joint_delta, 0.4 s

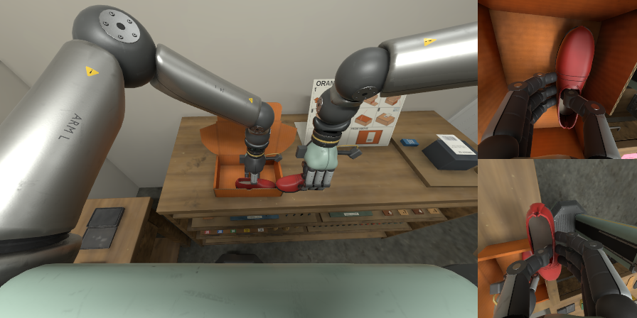R joints 135 39 -129 130 -66 36 -7, 356 -206 174, -26 -1 -97, -97 0 26, 0, tips 0 -12 144, 23 4 145, 0 3 145, -23 5 146. L joints 112 -6 -127 94 -49 25 -170, 452 -56 35, -10 0 -99, -99 0 10, 0, tips 0 7 143, 23 -9 145, 0 -7 145, -23 -5 146. Torso joints 736. Base. Head 0 53. Camera 130 -2 595, 60 0 -80, 0 -100 0

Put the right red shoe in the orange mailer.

Rt500520490i500487493m500490495r500487494 L502504501506500499501501t500482490i500513494m500512494r500510496 B500500500
